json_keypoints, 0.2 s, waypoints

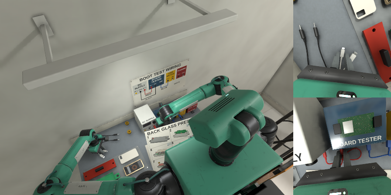R 495 -39 49, 19 -1 -98, 1 -100 1, 9. L 523 405 16, -11 -16 -98, -81 58 0, 17. Base. Camera -43 288 1108, 59 -24 -77, -43 -90 -5
{"right": {"points": [471.9, -37.4, 166.8, 494.4, -23.9, 48.8, 494.8, -53.3, 49.2]}, "left": {"points": [536.9, 424.7, 133.9, 508.1, 415.7, 16.3, 538.2, 394.3, 16.4]}, "base": [0.0, 0.0, 0.000]}

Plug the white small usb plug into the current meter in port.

{"right": {"points": [472.0, -37.3, 166.9, 494.7, -28.2, 48.9, 495.0, -48.7, 49.2]}, "left": {"points": [536.8, 424.8, 135.7, 510.1, 414.5, 18.0, 536.3, 395.8, 18.1]}, "base": [0.1, 0.0, 0.000]}
